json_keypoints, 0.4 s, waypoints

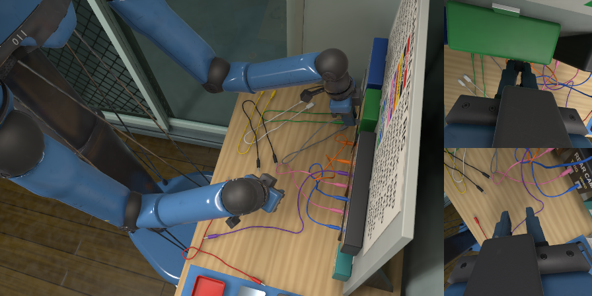R 485 -43 245, 17 45 -88, 93 -37 0, 28. L 642 214 242, 32 0 -95, 0 -100 0, 15. Base. Camera 599 -380 1156, -27 41 -87, 95 28 -16
{"right": {"points": [463.9, -96.9, 350.0, 462.7, -34.5, 244.8, 507.0, -51.9, 244.8]}, "left": {"points": [604.2, 213.6, 355.7, 642.1, 196.3, 241.9, 642.2, 231.0, 241.9]}, "base": [0.0, 0.0, 0.000]}

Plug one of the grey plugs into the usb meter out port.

{"right": {"points": [463.8, -96.9, 350.3, 462.5, -34.5, 245.1, 506.8, -51.9, 245.0]}, "left": {"points": [609.5, 213.7, 356.4, 647.4, 203.6, 242.6, 647.4, 223.6, 242.6]}, "base": [-0.2, 0.0, 0.000]}
